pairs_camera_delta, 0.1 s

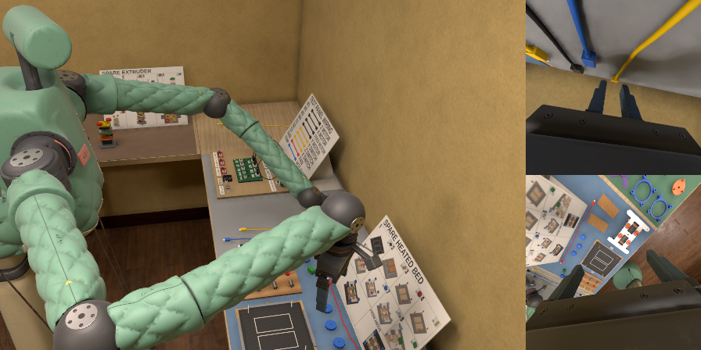R 153 248 1084, -2 82 57, -49 49 -72, 110. L 341 172 1919, 80 43 41, -12 -56 82, 25. Base. Camera 1246, 2 -83 -56

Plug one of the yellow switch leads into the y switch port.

R: position x=+0 y=+0 z=+0 rotation rx=+0.0 ry=+0.0 rz=+0.0 | L: position x=+6 y=+10 z=+8 rotation rx=+0.0 ry=+0.0 rz=-0.2 | base forward=+0 left=+0 turn_left=+0.0
